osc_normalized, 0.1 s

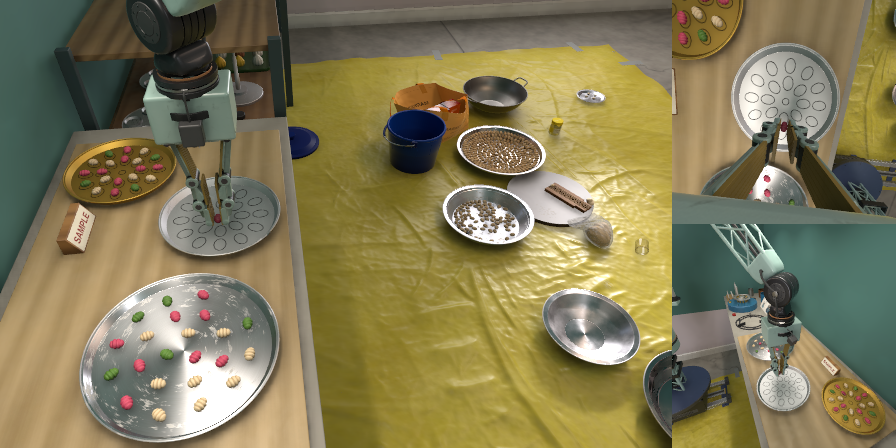R 637 671 73, -1 -1 -100, 1 -100 1, 14. Camera -53 538 658, 73 -8 -68, -11 -99 0

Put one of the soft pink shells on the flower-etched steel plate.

[0.003, 0.002, -0.003, 0.000, 0.000, 0.000, 0.85]
